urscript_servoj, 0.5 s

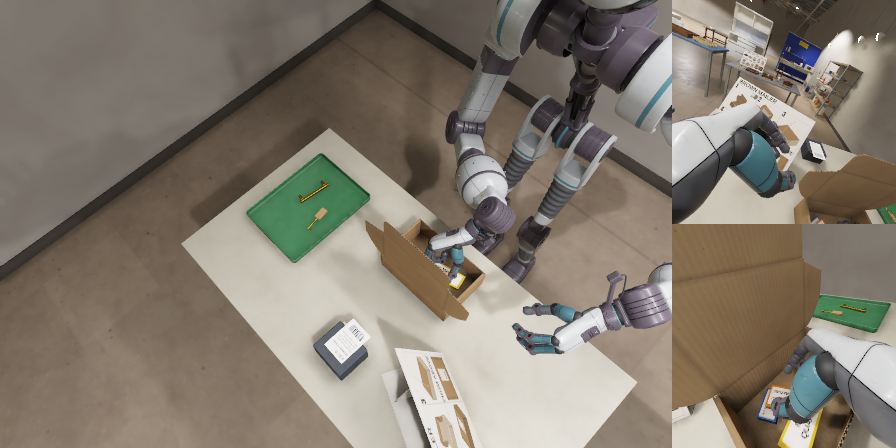R joints 23 8 -47 114 -33 -93 114, 584 42 861, 52 31 -80, 49 -87 -3, 28, tips 22 27 153, 22 96 154, 9 55 79. L joints 8 49 10 122 70 -50 51, 603 315 1081, 22 -79 -57, -96 -27 -1, 32, tips 21 -32 153, 30 -84 155, 6 -85 154. Torso joints 540. Base. Camera 1093 352 2291, -25 -41 -88, -74 67 -10
servoj([0.3951, 0.1464, -0.8128, 1.9813, -0.5749, -1.6204, 1.9949]) # right
rq_move(195) # right
set_thumb([0.022, 0.027, 0.153]) # right
set_index([0.022, 0.096, 0.154]) # right
set_middle([0.009, 0.055, 0.079]) # right
servoj([0.1369, 0.8635, 0.1744, 2.1226, 1.2258, -0.8696, 0.8946]) # left
rq_move(186) # left
set_thumb([0.021, -0.032, 0.153]) # left
set_index([0.030, -0.084, 0.155]) # left
set_middle([0.006, -0.085, 0.154]) # left
set_torso([0.540])
set_base([0.000, 0.000, 0.0000])

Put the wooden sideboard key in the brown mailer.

servoj([0.3870, 0.2408, -0.6654, 2.1608, -0.4974, -1.7450, 1.9261]) # right
rq_move(232) # right
set_thumb([0.022, 0.036, 0.153]) # right
set_index([0.023, 0.081, 0.154]) # right
set_middle([0.009, 0.054, 0.093]) # right
servoj([0.1361, 0.8631, 0.1729, 2.1211, 1.2255, -0.8695, 0.8937]) # left
set_thumb([0.021, -0.031, 0.153]) # left
